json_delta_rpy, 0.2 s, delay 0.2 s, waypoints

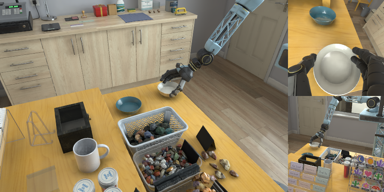R 711 321 62, 21 69 -69, 98 -16 14, 107, tips 0 -72 178, 30 58 179, 0 58 179, -30 89 176. Camera -246 899 767, 75 -32 -57, -39 -92 0

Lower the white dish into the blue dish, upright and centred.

{"arm": {"position": {"x": -13.2, "y": 70.9, "z": 50.0}, "rotation": {"roll": 0.4, "pitch": -0.2, "yaw": 0.5}, "grip": 0.57, "thumb": {"thumb_x": 0.0, "thumb_y": 18.1, "thumb_z": 0.3}, "index": {"index_x": 0.0, "index_y": -3.9, "index_z": 0.1}, "middle": {"middle_x": 0.0, "middle_y": -3.9, "middle_z": 0.1}, "ring": {"ring_x": 0.0, "ring_y": -26.2, "ring_z": 4.7}}}
